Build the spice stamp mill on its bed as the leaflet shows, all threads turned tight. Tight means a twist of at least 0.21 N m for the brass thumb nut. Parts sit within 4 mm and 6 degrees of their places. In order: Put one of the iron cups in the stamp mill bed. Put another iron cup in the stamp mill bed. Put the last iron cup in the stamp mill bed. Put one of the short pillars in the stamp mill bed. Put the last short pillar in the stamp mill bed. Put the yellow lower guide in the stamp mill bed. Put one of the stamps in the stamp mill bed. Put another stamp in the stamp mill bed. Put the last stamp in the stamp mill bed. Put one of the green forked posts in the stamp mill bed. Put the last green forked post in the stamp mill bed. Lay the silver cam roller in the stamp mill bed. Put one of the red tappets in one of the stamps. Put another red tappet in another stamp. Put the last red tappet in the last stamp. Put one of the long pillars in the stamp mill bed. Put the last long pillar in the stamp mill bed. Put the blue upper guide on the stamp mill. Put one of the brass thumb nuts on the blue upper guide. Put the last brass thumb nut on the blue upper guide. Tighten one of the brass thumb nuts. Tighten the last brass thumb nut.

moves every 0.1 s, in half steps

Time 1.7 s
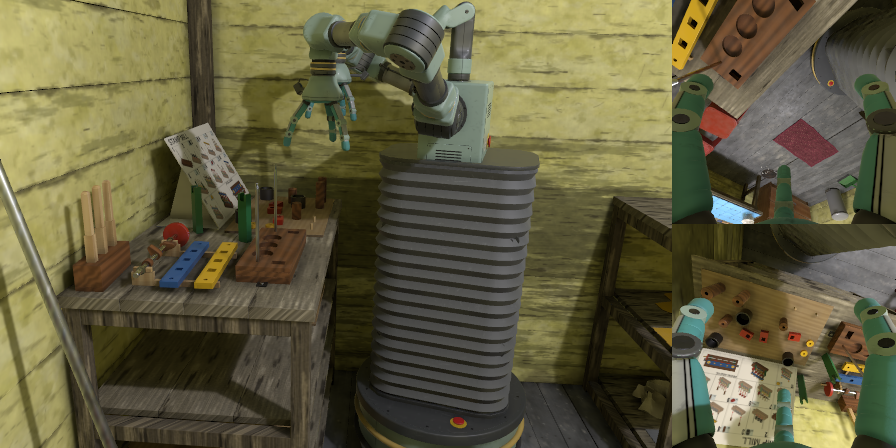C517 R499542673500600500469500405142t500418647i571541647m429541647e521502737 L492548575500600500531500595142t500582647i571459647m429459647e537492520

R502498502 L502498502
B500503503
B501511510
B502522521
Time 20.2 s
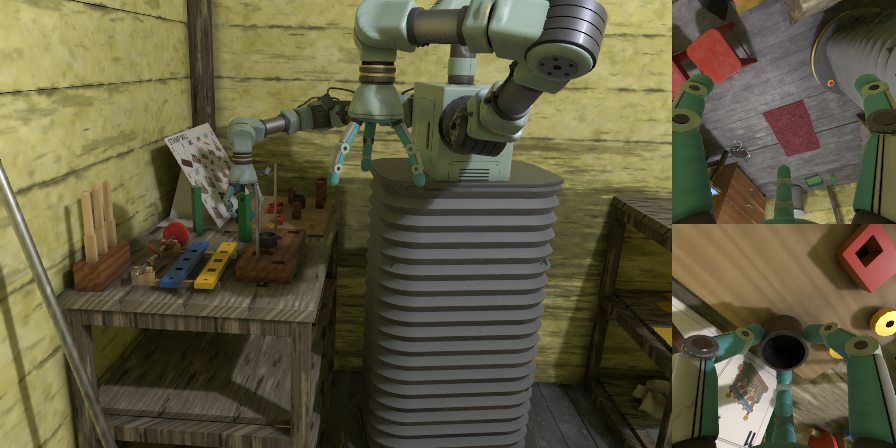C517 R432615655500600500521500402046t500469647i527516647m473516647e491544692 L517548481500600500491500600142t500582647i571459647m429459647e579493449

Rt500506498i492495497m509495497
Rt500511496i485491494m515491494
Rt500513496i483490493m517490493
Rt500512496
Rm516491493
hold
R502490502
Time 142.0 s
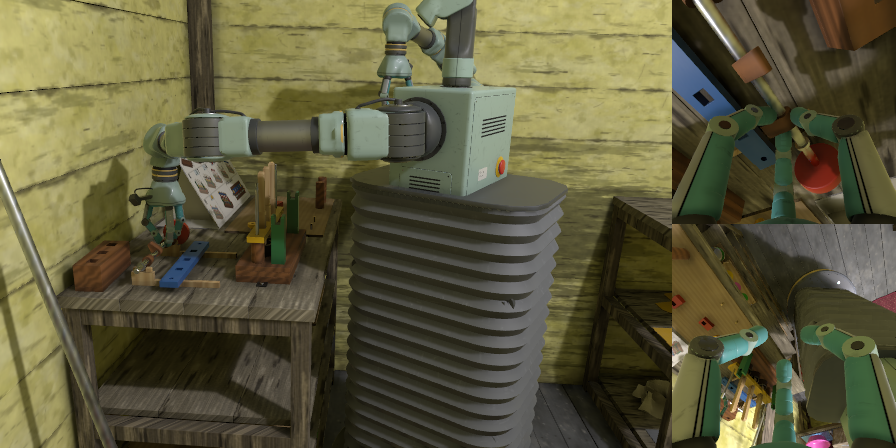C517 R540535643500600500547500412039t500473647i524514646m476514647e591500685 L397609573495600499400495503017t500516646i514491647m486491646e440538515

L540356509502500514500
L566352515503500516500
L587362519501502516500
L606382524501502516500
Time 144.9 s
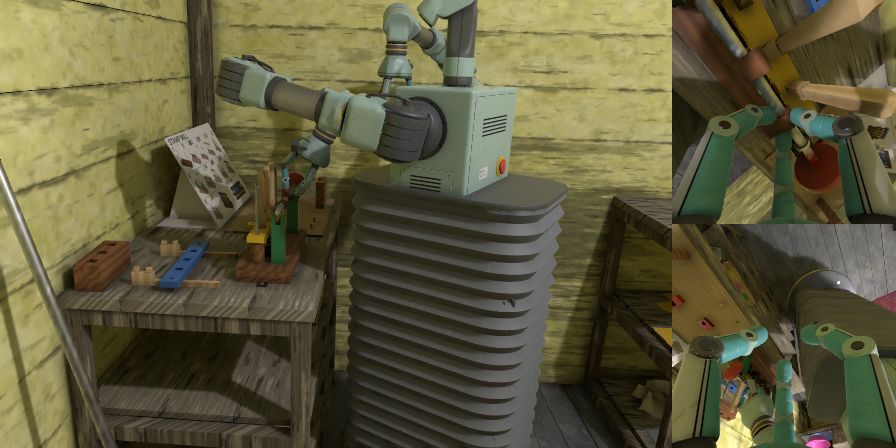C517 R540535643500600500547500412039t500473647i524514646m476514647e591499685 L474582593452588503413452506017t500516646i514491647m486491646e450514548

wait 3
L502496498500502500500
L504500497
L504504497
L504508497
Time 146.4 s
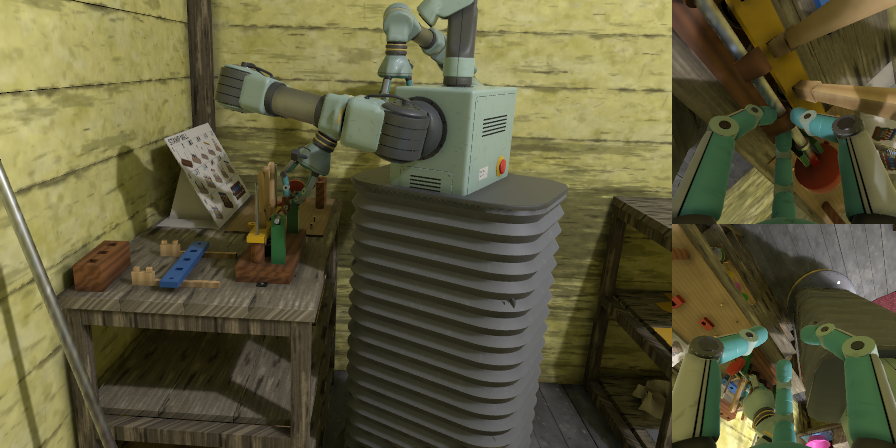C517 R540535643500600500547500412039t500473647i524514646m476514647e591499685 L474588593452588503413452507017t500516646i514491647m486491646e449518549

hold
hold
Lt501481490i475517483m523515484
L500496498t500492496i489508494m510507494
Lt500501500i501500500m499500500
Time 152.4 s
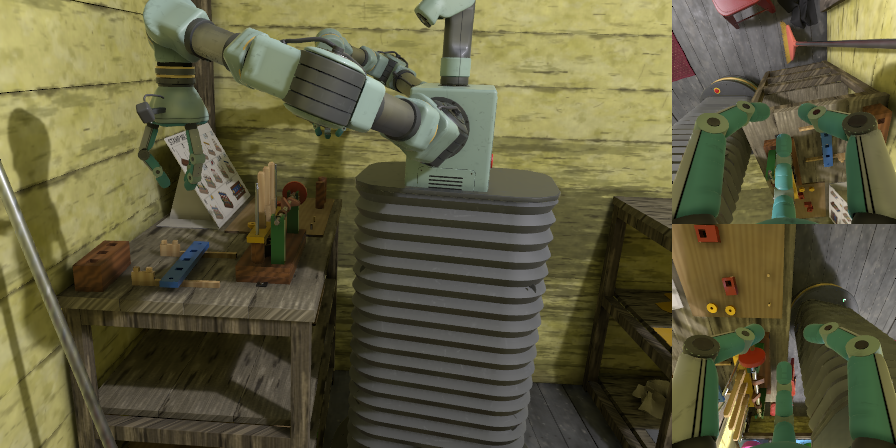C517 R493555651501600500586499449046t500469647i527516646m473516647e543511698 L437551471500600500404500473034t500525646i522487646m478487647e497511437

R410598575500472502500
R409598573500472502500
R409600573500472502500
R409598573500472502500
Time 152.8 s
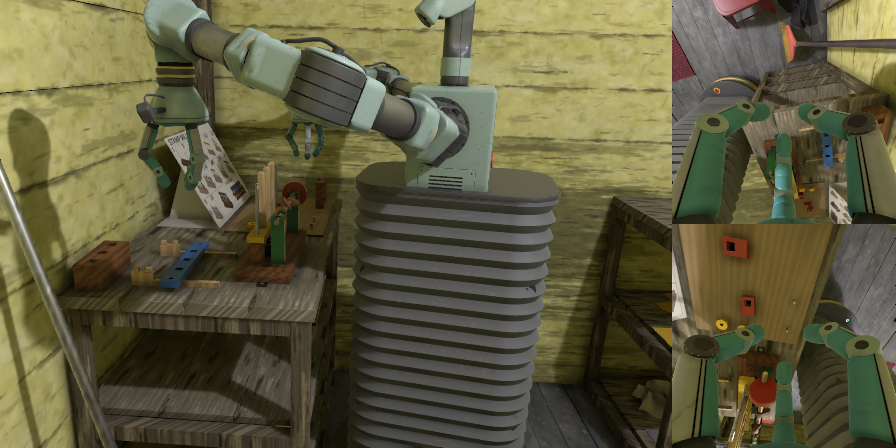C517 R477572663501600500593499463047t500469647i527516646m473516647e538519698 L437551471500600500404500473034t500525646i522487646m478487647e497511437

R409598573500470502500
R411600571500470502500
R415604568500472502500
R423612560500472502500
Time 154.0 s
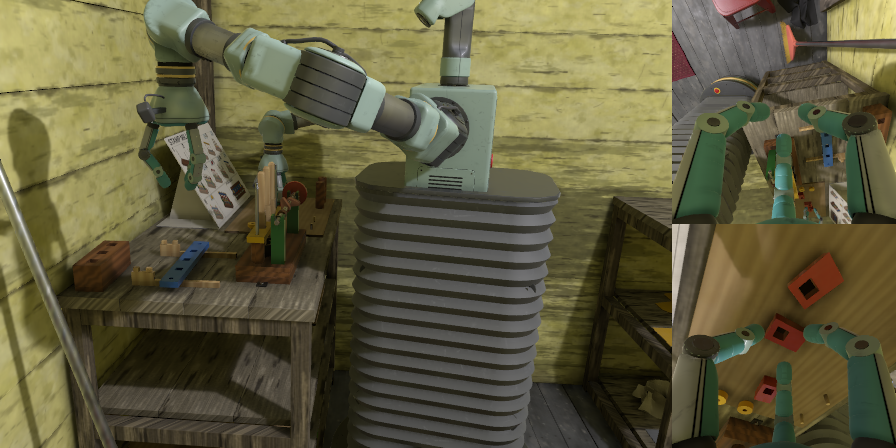C517 R452612683500600500600500495047t500469647i527516646m473516647e521538689 L438551471500600500404500473034t500525646i522487646m478487647e497511437

hold
hold
hold
R502496502
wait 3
R502518500500498500500
R502534500
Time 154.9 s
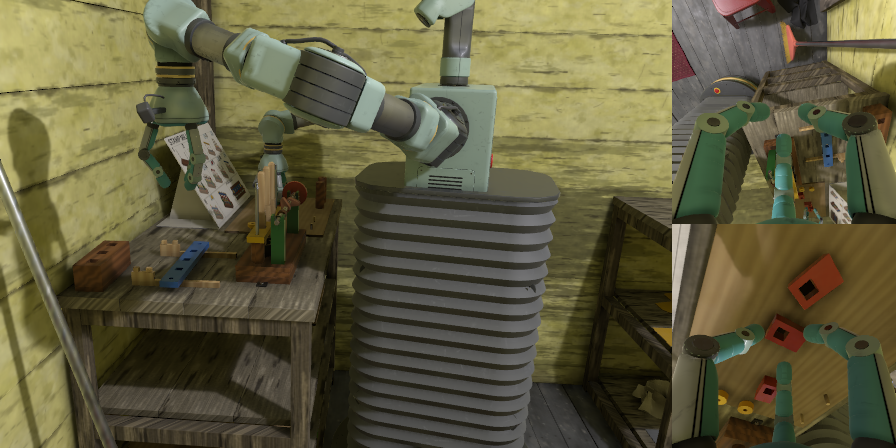C517 R452612683500600500600500495047t500469647i527516646m473516647e521539689 L437551471500600500404500473034t500525646i522487646m478487647e497511437

R502542498
R500532500t500505500i497498500m504498500
R502518500t500506500i496498500m505497500
R502510500t500506500i496498500
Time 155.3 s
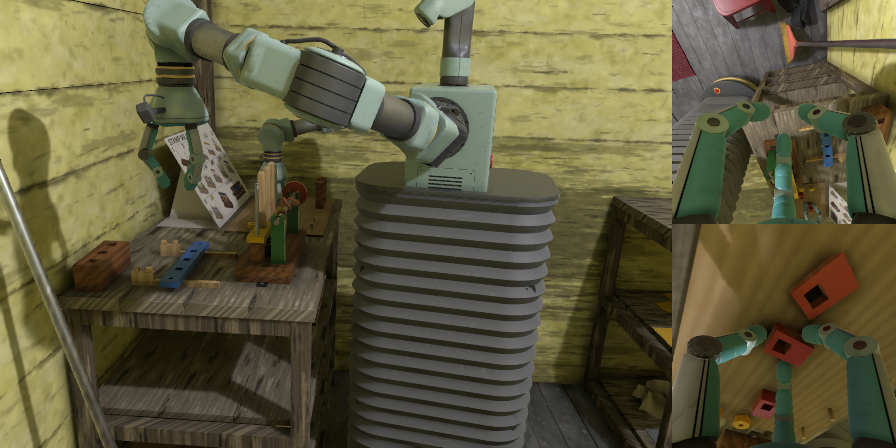C517 R451619683500600500600500496040t500473647i525515646m476514647e520542688 L437551471500600500404500473034t500525646i522487646m478487647e497511437

Rt500506500i496498500m505497500
Rt500506500i496497500m505497500
Rt500506500i496497500m505497500
Rt500504498i494497498m506496497
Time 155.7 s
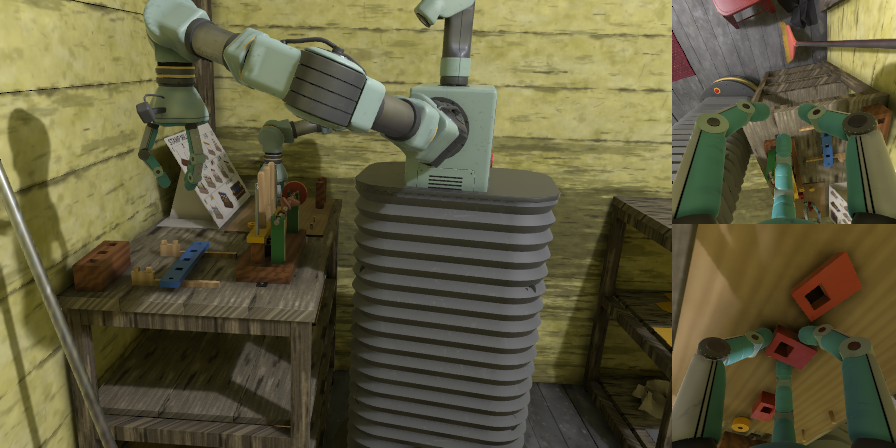C517 R451619683500600500600500496032t500478647i522512647m479512648e520543688 L438551471500600500404500473034t500525646i522487646m478487647e497511437

Rt500508495i488494494m512493493
Rt500511494i482491491m517491490
Ri483492492m517492492
Rt500508497m517494493
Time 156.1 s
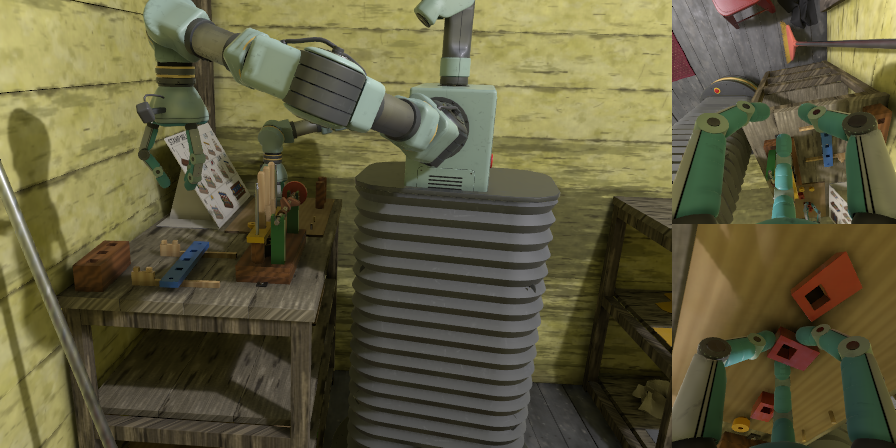C517 R451619683500600500600500496026t500482645i521511646m480509646e520543688 L437551471500600500404500473034t500525646i522487646m478487647e497511437

Rm517495493
Ri483494492
hold
R504490499
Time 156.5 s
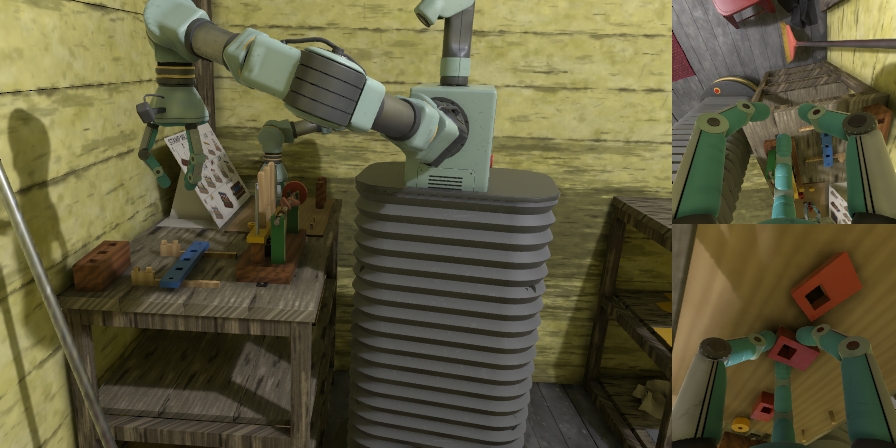C517 R451619683500600500600500496026t500482645i521511646m480510646e520543688 L437551471500600500404500473034t500525646i522487646m478487647e497511437

R504460497
R503422493t500507497i482495492m518495492
R504382477
R506362454
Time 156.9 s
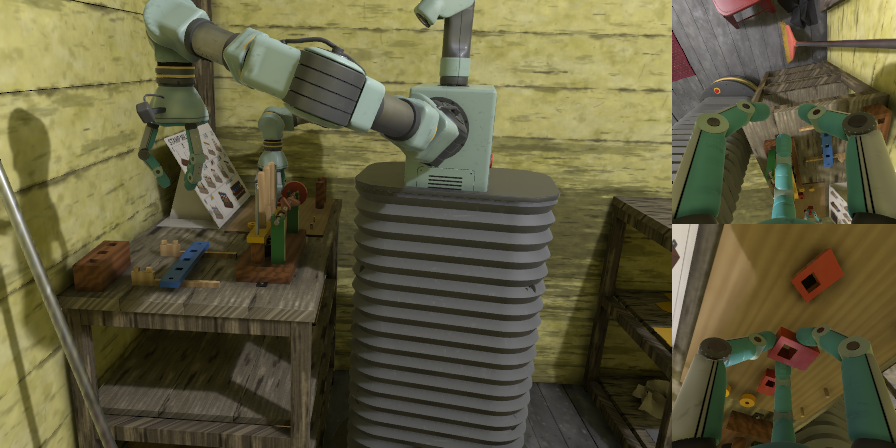C517 R452606681500600500600500496026t500482645i521511646m480510646e521537689 L437551471500600500404500473034t500525646i522487646m478487647e497511437

R509360425
R511372403500502498500t500506497m518496492
R512392382
R513406368
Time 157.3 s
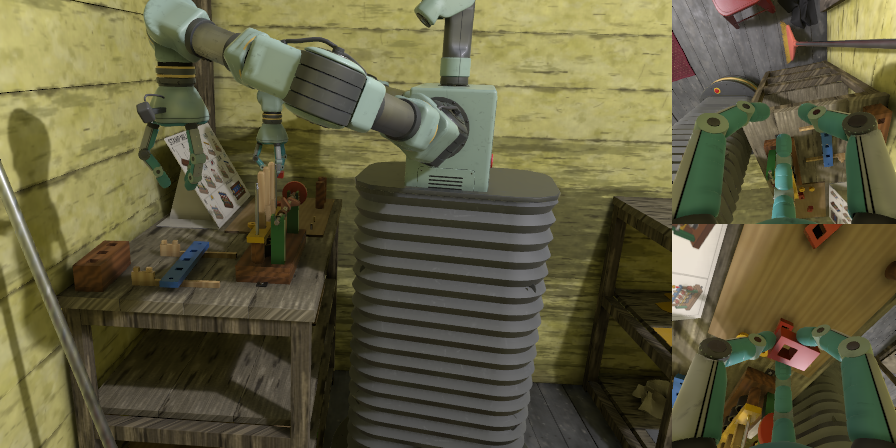C517 R453584664500600500600500495026t500482645i521511646m481510646e520524688 L438551471500600500404500473034t500525646i522487646m478487647e497511437

R514418359500500498500i482495492m518497492
R515422357500500498500t500505498
R515426355
R515426355500502498500i482496492
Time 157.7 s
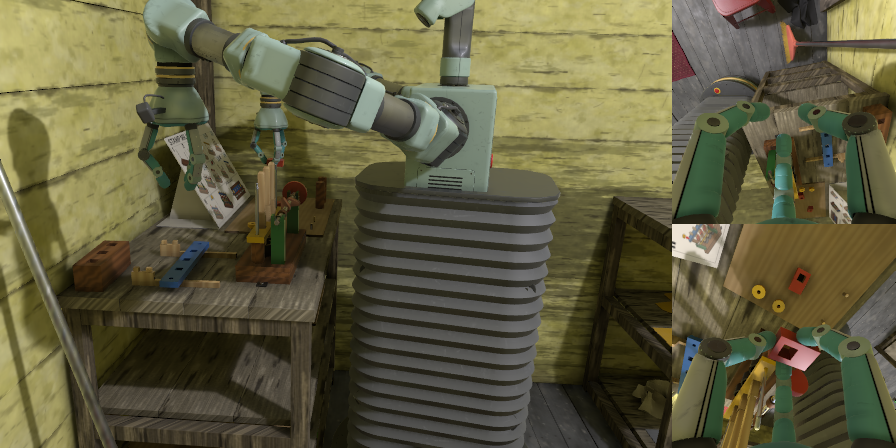C517 R455571639501600500600499495026t500482645i521511646m481511646e513516681 L437551471500600500404500473034t500525646i522487646m478487647e497511437

R515426355
R515424357
R517426357i481495492
R515426357m519497492
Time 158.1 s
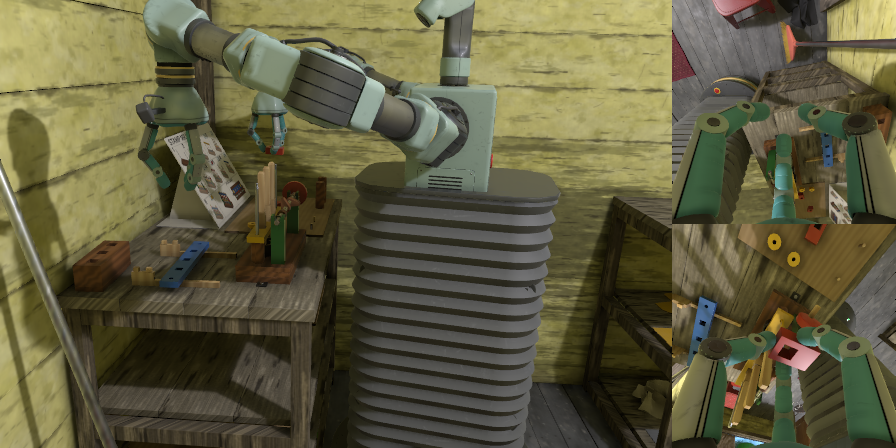C517 R458558613501600501600499494026t500482645i521512646m481511646e504508667 L437551470500600500404500473034t500525646i522487646m478487647e497511437

R515434353498502498500t500504499i481496492
R512446352
R508480360
R502514376
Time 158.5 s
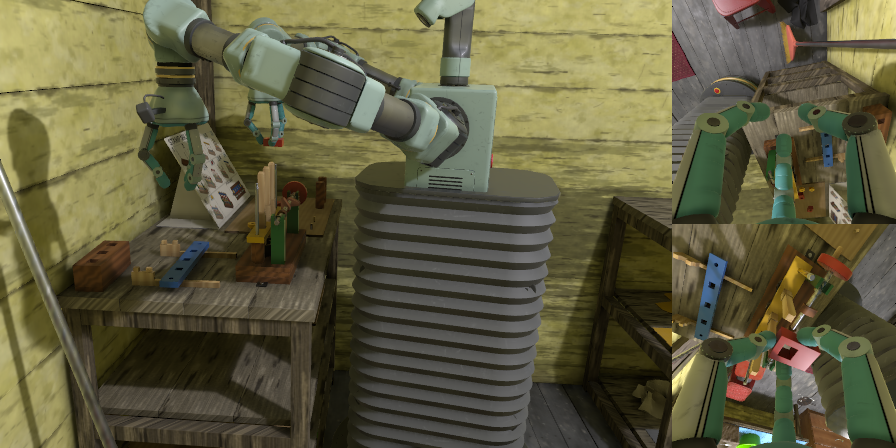C517 R459551587502600500600498493026t500482645i521512646m481511646e496501649 L437551470500600500404500473034t500525646i522487646m478487647e497511437

R499546415t500503498
R499558451m519497492
R501544482
Rt500503499
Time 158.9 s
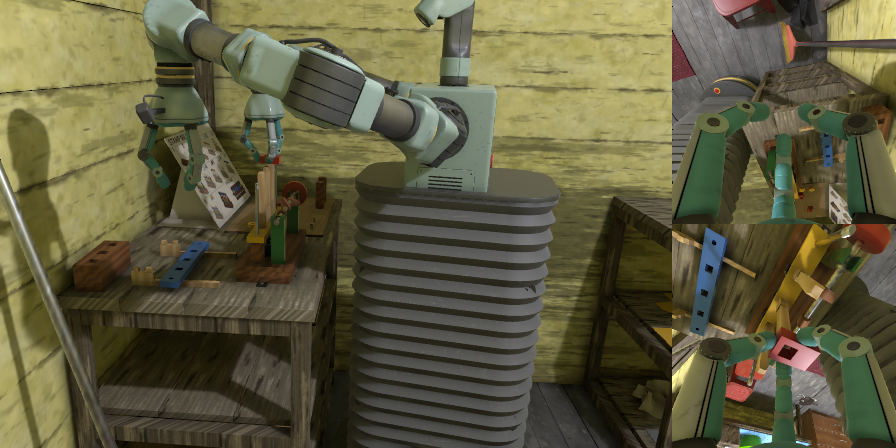C517 R459560578503600500600497493027t500482645i521512646m481511646e491507640 L437551471500600500404500473034t500525646i522487646m478487647e497511437

hold
hold
Ri480497491
R502498502500500498500t500502499
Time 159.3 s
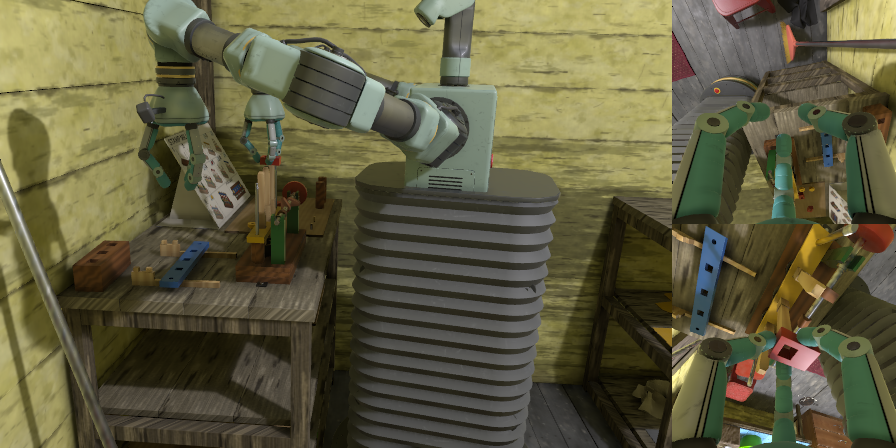C517 R459560578502600500600498493027t500482645i521512646m481511646e491507640 L438551470500600500404500473034t500525646i522487646m478487647e497511437

R500500502497502496500
R498504502497502492500
R498514502
R500522502
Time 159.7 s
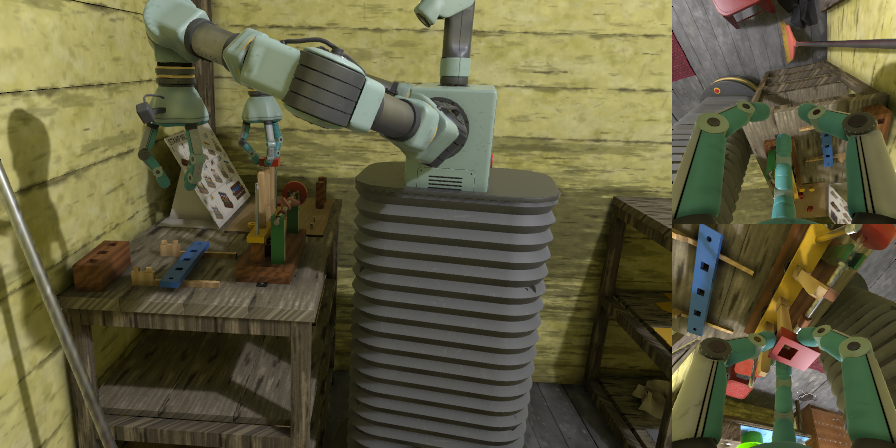C517 R458561578506600498600494492027t500482645i521512646m481511646e490508640 L437551471500600500404500473034t500525646i522487646m478487647e497511437

R502532500
R504540499
R504556499
R504572501
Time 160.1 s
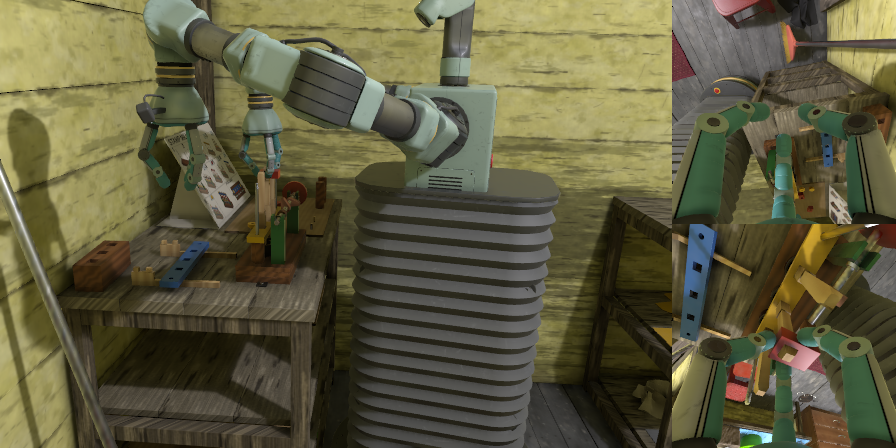C517 R458570578506600499600494492027t500482645i521512646m481511646e489513640 L437551470500600500404500473034t500525646i522487646m478487647e497511437

R502582502
R502584502
R504566501
R504544501
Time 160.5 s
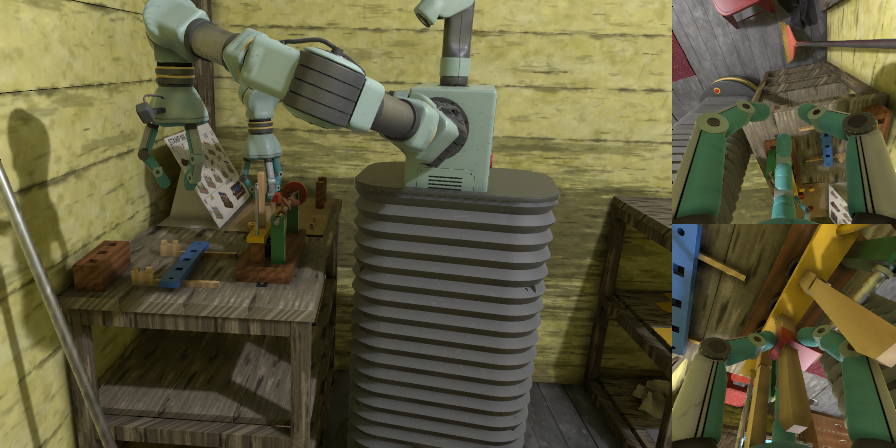C517 R458583578506600498600494492027t500482645i521512646m481511646e487523641 L437551471500600500404500473034t500525646i522487646m478487647e497511437

hold
R502506502
hold
hold
hold
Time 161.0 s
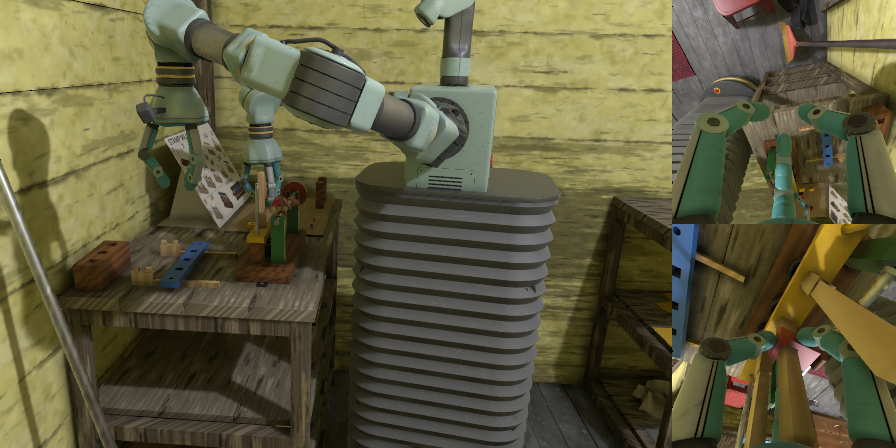C517 R458585578506600498600494492027t500482645i521512646m481511646e487525641 L437551470500600500404500473034t500525646i522487646m478487647e497511437

hold
R505498503
hold
hold
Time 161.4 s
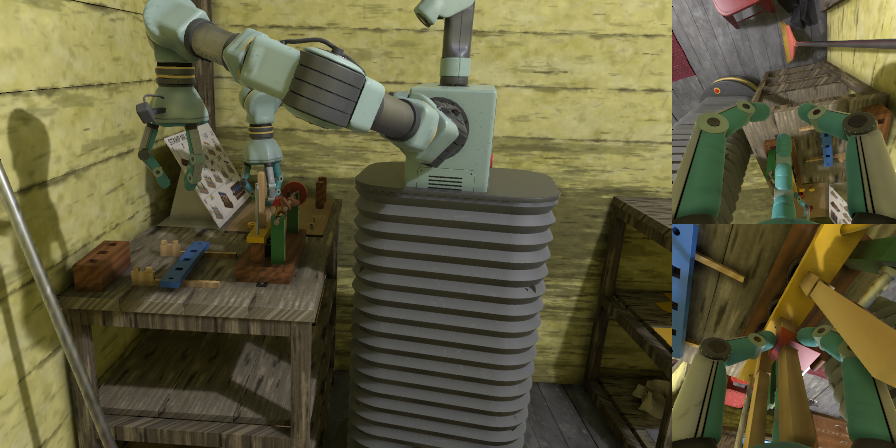C517 R458585578506600498600494492027t500482645i521512646m481511646e487525642 L437551470500600500404500473034t500525646i522487646m478487647e497511437

hold
R502496502t500501500i486495494m514496494
Ri495499498m505499498
Rt500499500i500501500m500501500
R504490501t500498500i501502500m498502500
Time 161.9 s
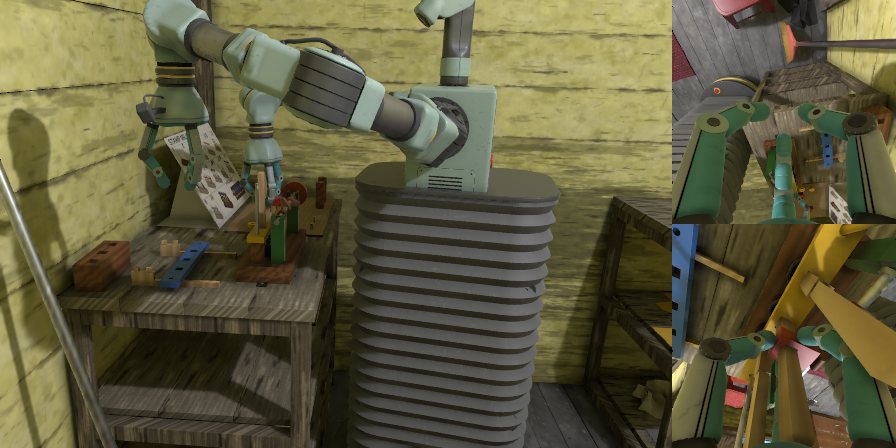C517 R458585578506600498600494492029t500481645i522512646m479511646e487525642 L437551470500600500404500473034t500525646i522487646m478487647e497511437

R504460501500496500500t500497500i502502500m498502500
R502420502500490502500t500495500i503502500m497502500
R501378504498480502500t500493500i505503500m496503500
R502358512498472502500t500493501i503502500m497502500e519408495
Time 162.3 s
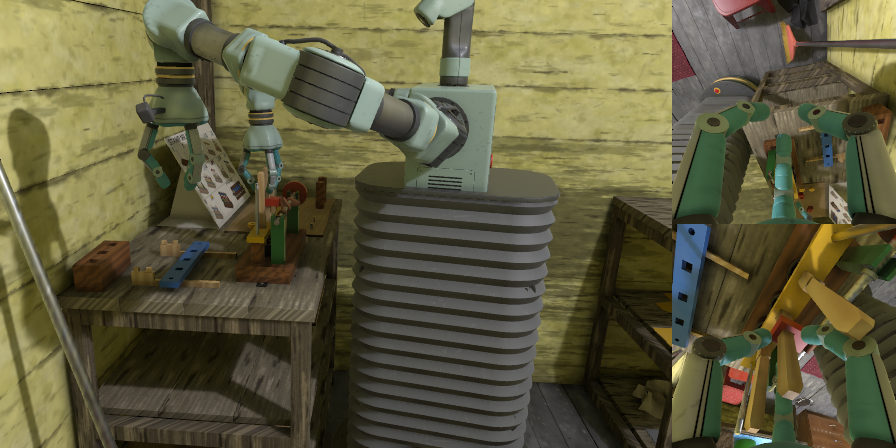C517 R458574578505600499600495498038t500476645i525515646m476513646e488517641 L437551471500600500404500473034t500525646i522487646m478487647e497511437

R502360536498468502500t500495501i501500500
R501380565498468502500t500495501i501500501m498502501
R498426602498468502500m498501500
R496474629498466500500
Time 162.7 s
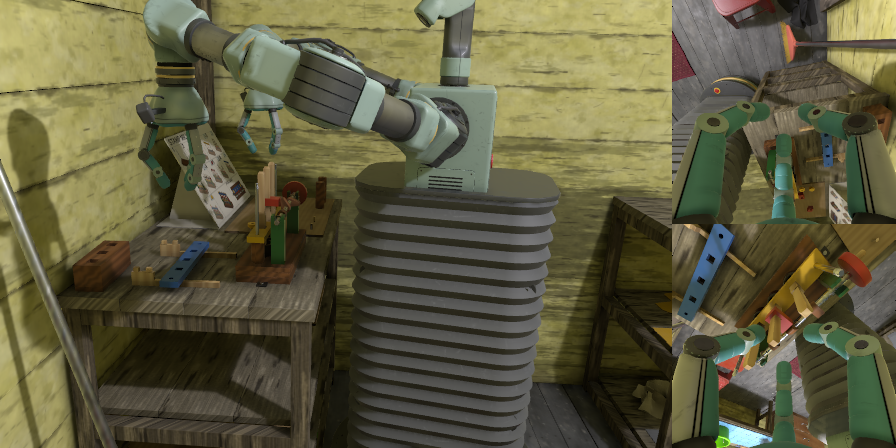C517 R458553587504600498599496517046t500469646i527515647m473515647e495502647 L438551470500600500404500473034t500525646i522487646m478487647e497511437

R496520647500466500500
R494546651500464502500
R496560649500464502500
R496564647500464502500
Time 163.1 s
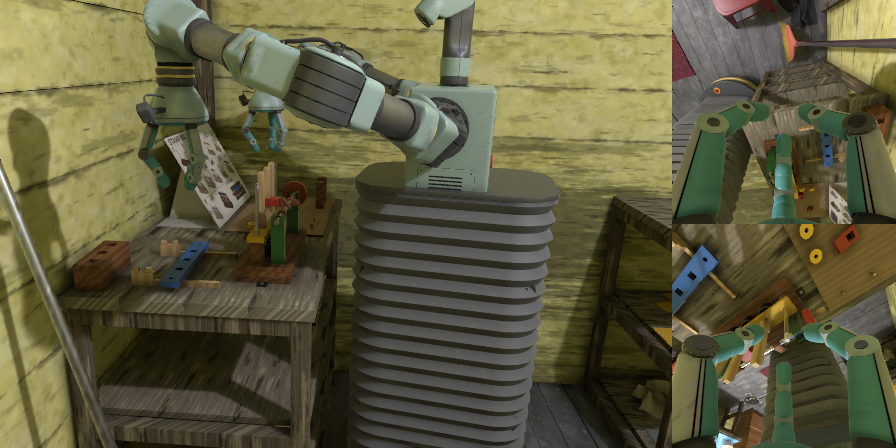C517 R456559613504600499593497537047t500469647i528515647m473515646e503505665 L437551471500600500404500473034t500525646i522487646m478487647e497511437

R496564647500466502500
R496564647500466502500
R496564647500464502500
R496566647500464502500
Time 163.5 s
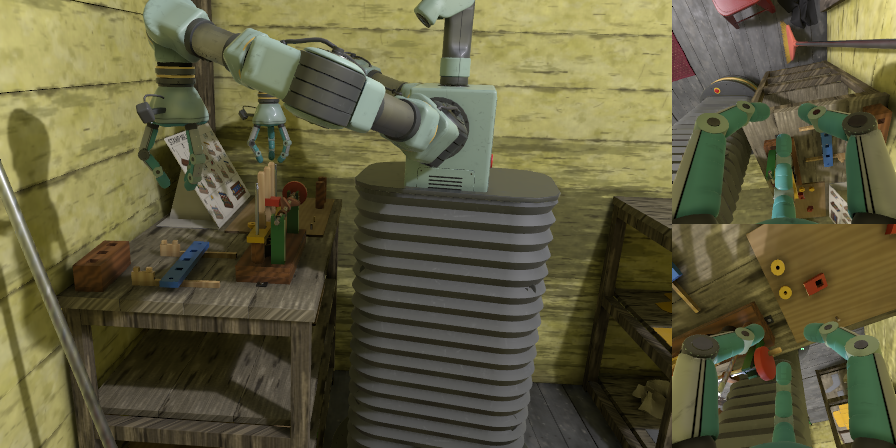C517 R455571638503600499583498556047t500469647i528515647m473515646e512511678 L437551470500600500404500473034t500525646i522487646m478487647e497511437

R496566647500464502500
R496564647501466504500
R496564647501464504500
R496566647501464504500
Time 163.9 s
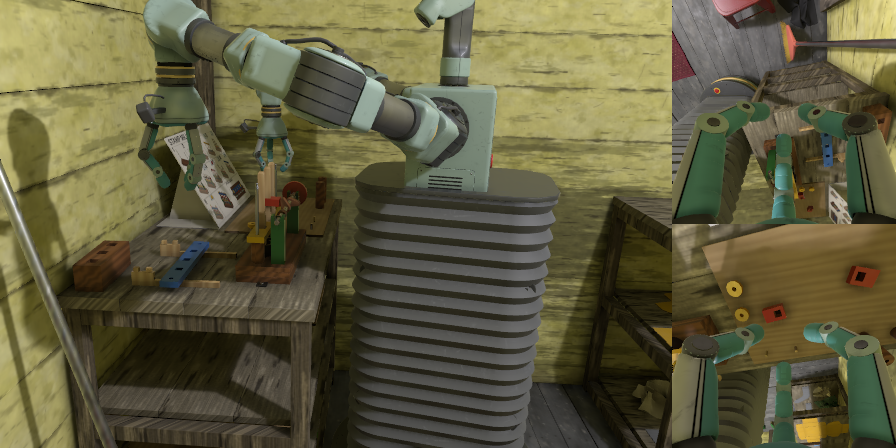C517 R454583664502600499569499572047t500469647i528515647m473515646e520518687 L437551471500600500404500473034t500525646i522487646m478487647e497511437

R495570645500464502500
R497574641500464502500
R496588629500466502500
R497596610501466504500
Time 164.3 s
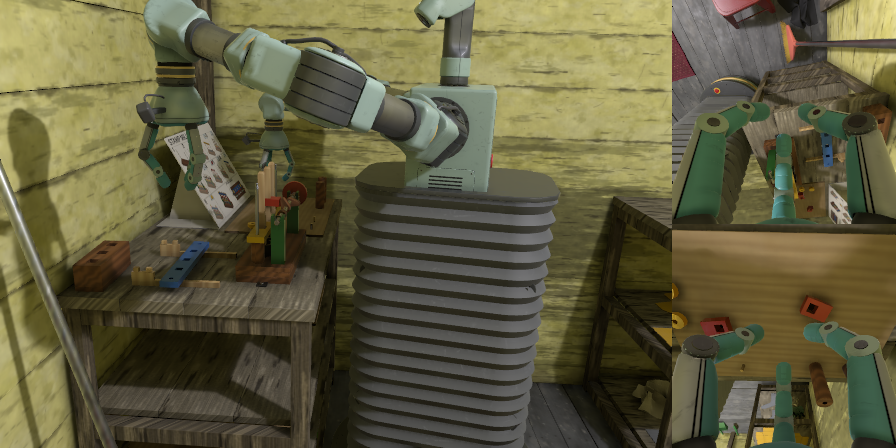C517 R452596689501600499552500585047t500469647i528515647m473515646e522526689 L437551471500600500404500473034t500525646i522487646m478487647e497511437

R499594575502474502500
R501580540502480502500
R500550514
hold
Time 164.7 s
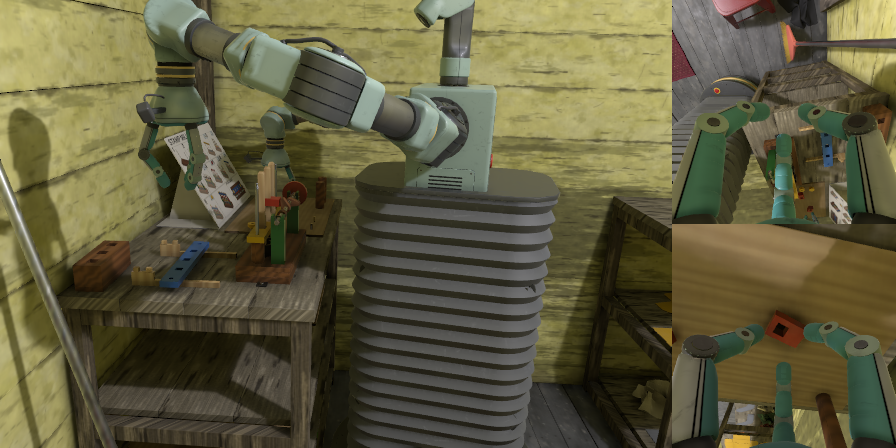C517 R452611699501600500541500591047t500469647i528515647m473515646e520535688 L437551471500600500404500473034t500525646i522487646m478487647e497511437

hold
hold
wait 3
R502496498
hold
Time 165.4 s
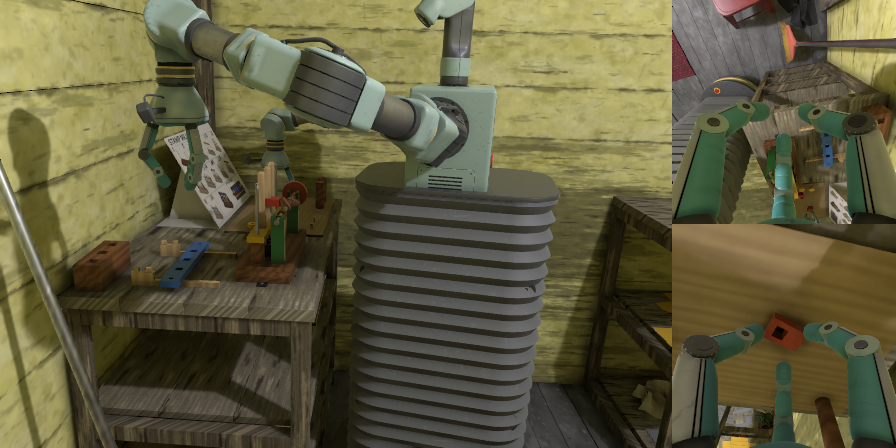C517 R452612699500600500540500591047t500469647i528515647m473515646e520536688 L437551471500600500404500473034t500525646i522487646m478487647e497511437

hold
hold
R504518497
R503536495
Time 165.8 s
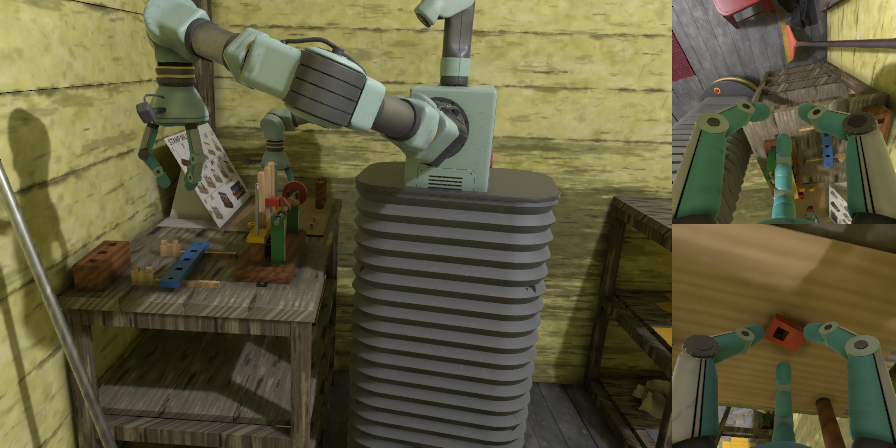C517 R452613699500600500540500591047t500469647i528515647m473515646e519536688 L438551471500600500404500473034t500525646i522487646m478487647e497511437

R503542495
R502532498t500504500i495498499m503499500
R502518500t500505500m504498500
Rt500505500i495497500
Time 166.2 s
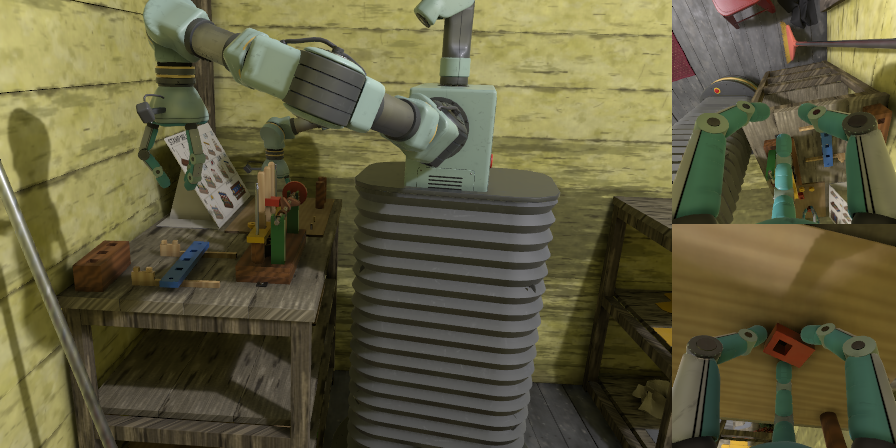C517 R451619698500600500540500592040t500473647i524514646m475514646e519540687 L437551471500600500404500473034t500525646i522487646m478487647e497511437

R504502501t500505500i496498500m504498500
Rt500505500i496498500m504498500
Rt500505500i496497500m504498500
R502498500t500502499i497498499m502499499
